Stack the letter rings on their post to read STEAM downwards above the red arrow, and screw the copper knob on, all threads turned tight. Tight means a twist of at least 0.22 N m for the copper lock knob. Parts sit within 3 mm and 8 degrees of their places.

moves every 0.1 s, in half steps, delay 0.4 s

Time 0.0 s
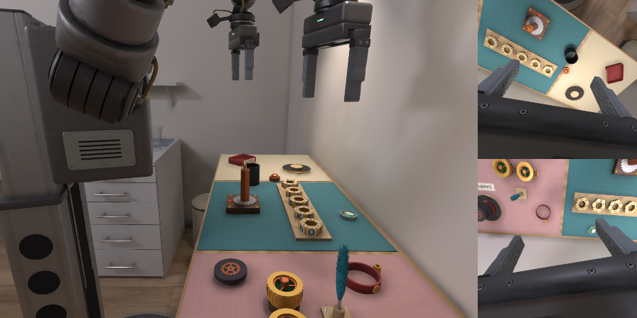C515 R536505366500600500470500595110e501431314 L501497450500600500470500596110e446412491

hold
B499500496
B495500486
B489500471
R496498495 B484501456
L495498494 B479501443
R495498494 B476501434
B473502428
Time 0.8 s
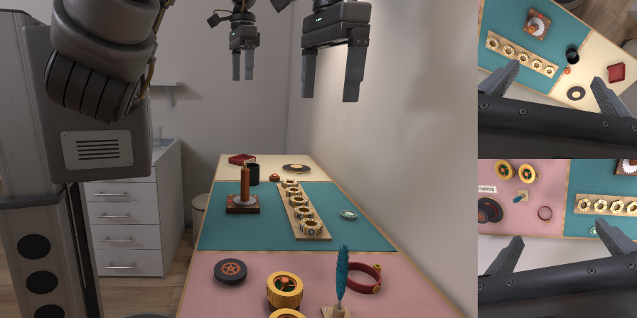C515 R533505362500600500474500597110e495431310 L501497446500600500474500597110e447412489

B473502424
B472502423
L498498499 B473502427
R499500502 B475502432
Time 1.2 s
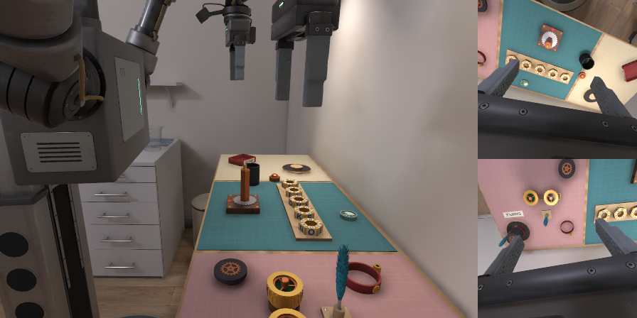C515 R512505337500600500492500600110e466431294 L496497427500600500492500600110e452412479

B478501440
B482501452
R505500504 B487501465
L504502505 B492500479
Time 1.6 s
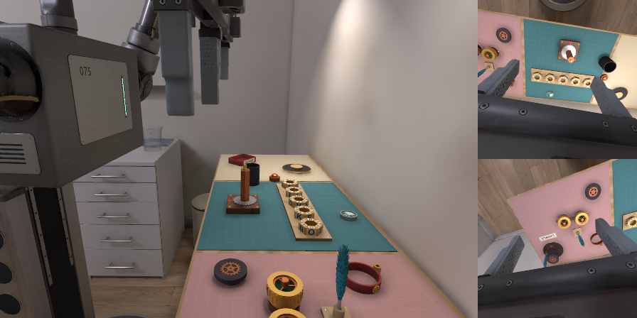C515 R482505316500600500514500599110e428431283 L486497406500600500514500599110e454412466

hold
R505500504
hold
R502500501
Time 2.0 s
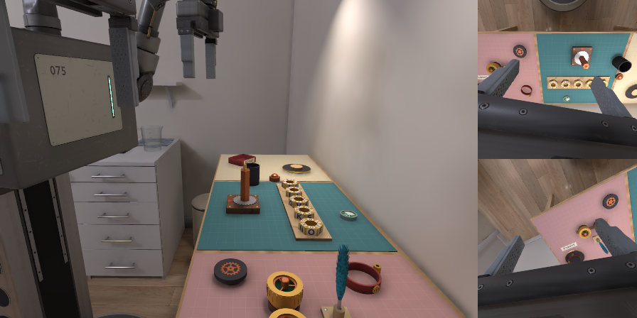C515 R466505307500600500524500597110e408431281 L479497396500600500525500597110e454412460

L497498500
L497498500
hold
hold
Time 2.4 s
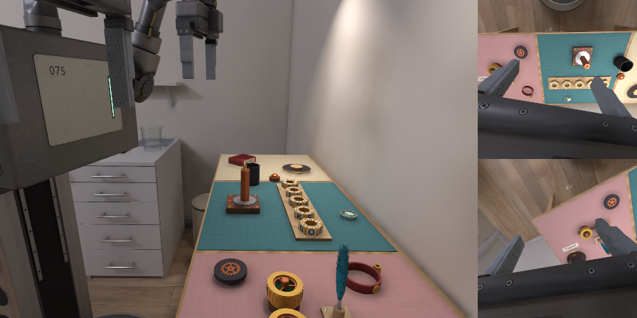C515 R466505308500600500524500597110e408431281 L480497397500600500525500597110e454412460

L511506505500488503460
L523514512501474506460
L548528522501456508460
L569538531500442510460
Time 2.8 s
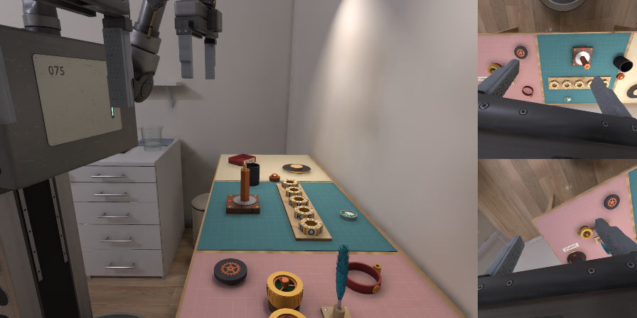C515 R466505308500600500524500597110e408431281 L480497397500600500525500597110e454412460

L582546537499434512470e580544526
L587550541498432513500e589554535
L588552542496430512500e584558541
L588552542495430511500e576560545
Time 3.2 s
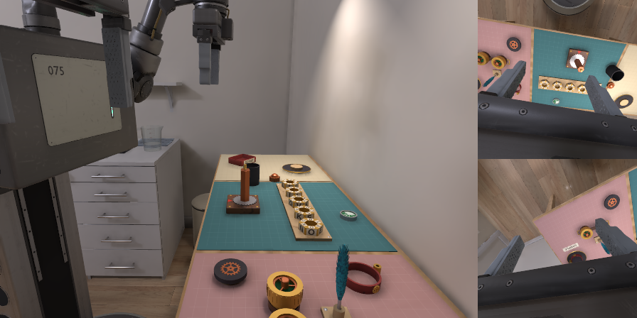C515 R466505307500600500524500597110e408431281 L488502401495600500496500600077e463416462

L585554540493430510500e574570554
L583558538492432511500e569574558
L582564537490432510500
L580566536490432507500
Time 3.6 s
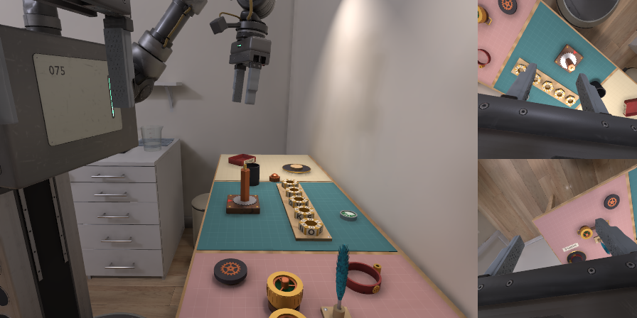C515 R466505308500600500524500597110e408431281 L506513410487599492449500586062e480428471

L574572534489430505500
L569576531488430503500
L562582527486432502500
L556588526487432501500
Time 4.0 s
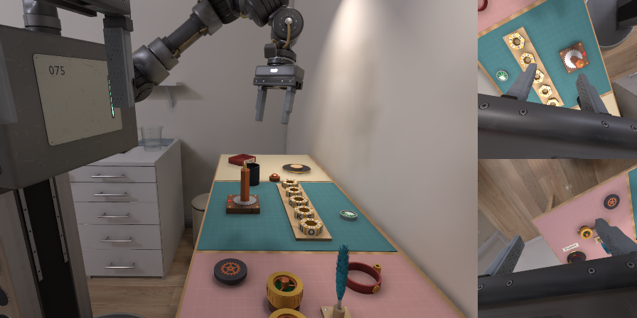C515 R466505308500600500524500597110e408431281 L523526418487597479414499551062e492443483

L545596520487432498500
L534600515487434498500
L520598507490448497500
L510592503492466497500e515558511
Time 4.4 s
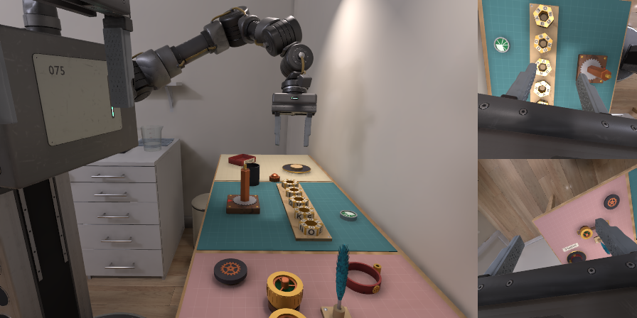C515 R466505308500600500524500597110e408431281 L537543424498594467400499504062e499459495

L501568498497484498500e510540503
L498544499e508526496
L500518497
L500506500
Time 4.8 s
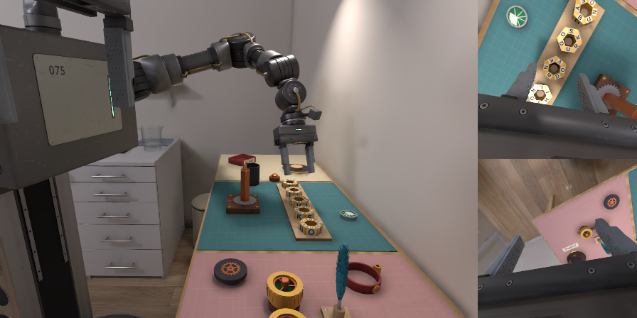C515 R466505308500600500524500597110e408431281 L542563426513592462406499467062e503474502

hold
hold
L501514496
L503530492500502500500
